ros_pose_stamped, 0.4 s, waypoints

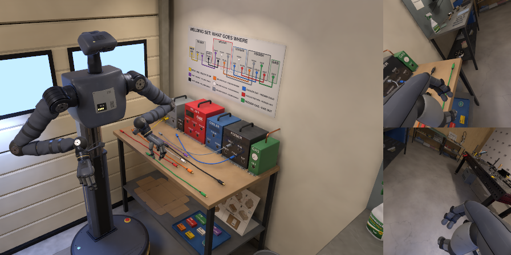R 288 -200 985, 16 11 -98, 86 -50 9, 23, tips 15 28 124, 24 66 125, 6 66 125, -10 40 66, -21 39 59. L 289 201 987, 16 -11 -98, -86 -50 -9, 23, tips 15 -27 125, 24 -66 126, 7 -66 125, -10 -40 66, -22 -40 59. Base. Camera 1506 -756 1938, -63 64 -44, 70 71 3
right_pose: {position: {x: 0.2880, y: -0.2000, z: 0.9849}, orientation: {x: -0.860, y: -0.500, z: -0.098, w: 0.005}}
right_gripper: {position: 0.0230}
right_thumb: {thumb_x: 0.0150, thumb_y: 0.0277, thumb_z: 0.1243}
right_index: {index_x: 0.0239, index_y: 0.0660, index_z: 0.1250}
right_middle: {middle_x: 0.0065, middle_y: 0.0656, middle_z: 0.1250}
right_ring: {ring_x: -0.0097, ring_y: 0.0401, ring_z: 0.0661}
right_little: {little_x: -0.0215, little_y: 0.0393, little_z: 0.0594}
left_pose: {position: {x: 0.2888, y: 0.2005, z: 0.9866}, orientation: {x: 0.860, y: -0.501, z: 0.098, w: 0.007}}
left_gripper: {position: 0.0235}
left_thumb: {thumb_x: 0.0149, thumb_y: -0.0275, thumb_z: 0.1246}
left_index: {index_x: 0.0241, index_y: -0.0662, index_z: 0.1258}
left_middle: {middle_x: 0.0067, middle_y: -0.0656, middle_z: 0.1253}
left_ring: {ring_x: -0.0098, ring_y: -0.0403, ring_z: 0.0662}
left_little: {little_x: -0.0217, little_y: -0.0395, little_z: 0.0594}
base: {forward: 0.0000, left: 0.0000, turn_left: 0.000}

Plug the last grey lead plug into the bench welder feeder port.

right_pose: {position: {x: 0.2891, y: -0.2001, z: 0.9845}, orientation: {x: -0.861, y: -0.500, z: -0.095, w: 0.005}}
right_gripper: {position: 0.0232}
right_thumb: {thumb_x: 0.0155, thumb_y: 0.0270, thumb_z: 0.1240}
right_index: {index_x: 0.0239, index_y: 0.0661, index_z: 0.1250}
right_middle: {middle_x: 0.0066, middle_y: 0.0654, middle_z: 0.1250}
right_little: {little_x: -0.0215, little_y: 0.0396, little_z: 0.0588}
left_pose: {position: {x: 0.2897, y: 0.2010, z: 0.9858}, orientation: {x: 0.860, y: -0.501, z: 0.098, w: 0.007}}
left_gripper: {position: 0.0240}
left_thumb: {thumb_x: 0.0151, thumb_y: -0.0275, thumb_z: 0.1245}
left_index: {index_x: 0.0241, index_y: -0.0663, index_z: 0.1258}
left_ring: {ring_x: -0.0098, ring_y: -0.0398, ring_z: 0.0660}
left_little: {little_x: -0.0216, little_y: -0.0395, little_z: 0.0595}
base: {forward: -0.0001, left: 0.0000, turn_left: 0.094}
